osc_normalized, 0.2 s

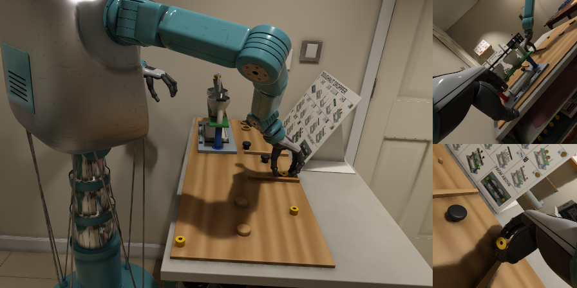R 412 -463 32, 0 0 -100, 87 -50 0, 39, tips 15 20 124, 21 74 125, 4 74 125. L 389 103 142, 20 -37 -91, -44 79 -42, 54, tips 15 -12 125, 21 -81 126, 4 -82 125. Base. Camera -442 -932 532, 68 61 -41, 69 -72 7

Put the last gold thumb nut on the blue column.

[0.002, 0.000, -0.025, 0.000, 0.000, 0.000, 0.18, 0.000, 0.000, 0.000, 0.000, 0.000, 0.000, 0.000, 0.000, 0.000, 0.000, 0.000, 0.000, 0.000, 0.000, 0.000, -0.13, 0.000, 0.000, 0.000, 0.000, 0.000, 0.000, 0.000, 0.000, 0.000, 0.000, 0.000, 0.000]
